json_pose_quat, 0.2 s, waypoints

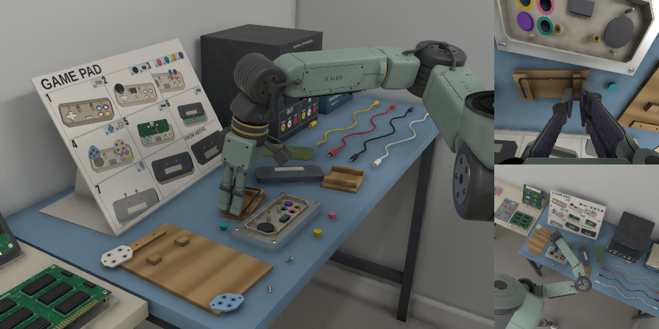R 665 14 28, 20 5 -98, -23 97 0, 9. Base. Camera 152 703 487, 52 -75 -41, -82 -57 0
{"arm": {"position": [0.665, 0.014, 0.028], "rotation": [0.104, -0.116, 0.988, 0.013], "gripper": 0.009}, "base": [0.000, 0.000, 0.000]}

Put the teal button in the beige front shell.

{"arm": {"position": [0.698, 0.023, 0.028], "rotation": [0.104, -0.082, 0.991, 0.010], "gripper": 0.007}}
